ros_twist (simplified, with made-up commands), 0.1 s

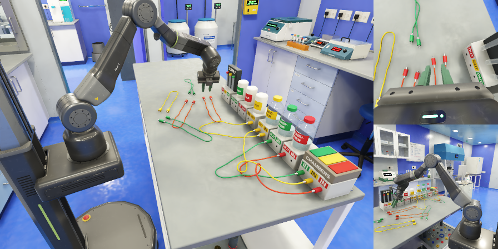R 710 149 79, 18 44 -88, 92 -38 0, 26. Base. Camera 125 -812 547, 37 77 -53, 90 -44 -2

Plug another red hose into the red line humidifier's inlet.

twist: {linear: {x: 0.005, y: 0.059, z: -0.045}, angular: {x: -0.03, y: 0.00, z: 0.10}}
gripper: {position: 0.026}
cmd_vel: {linear: {x: 0.000, y: 0.000}, angular: {z: 0.00}}
